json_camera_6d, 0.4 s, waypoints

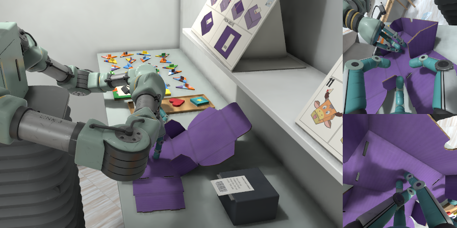R -61 125 1105, 0 81 59, -13 -59 80, 30, tips 0 34 130, 13 12 155, -15 8 155. L -69 28 1206, 11 72 -69, -88 39 26, 44, tips 0 30 132, 25 -15 132, -26 -15 133. Base. Camera 1386, 1 -90 -44
{"right": {"position": [-0.061, 0.125, 1.105], "rotation": [-0.991, 0.081, -0.105, -0.133, -0.587, 0.798], "gripper": 0.030, "thumb": [0.000, 0.034, 0.130], "index": [0.013, 0.012, 0.155], "middle": [-0.015, 0.008, 0.155]}, "left": {"position": [-0.069, 0.028, 1.206], "rotation": [-0.455, -0.577, -0.678, -0.883, 0.388, 0.263], "gripper": 0.044, "thumb": [0.000, 0.030, 0.132], "index": [0.025, -0.015, 0.132], "middle": [-0.026, -0.015, 0.133]}, "base": [0.000, 0.000, 0.000]}

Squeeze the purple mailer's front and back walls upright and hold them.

{"right": {"position": [-0.061, 0.145, 1.110], "rotation": [-0.991, 0.083, -0.100, -0.130, -0.561, 0.817], "gripper": 0.031, "thumb": [0.000, 0.034, 0.130], "index": [0.019, -0.001, 0.152], "middle": [-0.015, 0.007, 0.155]}, "left": {"position": [-0.067, 0.029, 1.205], "rotation": [-0.454, -0.577, -0.679, -0.884, 0.386, 0.263], "gripper": 0.044, "thumb": [0.000, 0.030, 0.133], "index": [0.026, -0.015, 0.133], "middle": [-0.026, -0.015, 0.133]}, "base": [0.000, 0.000, 0.000]}
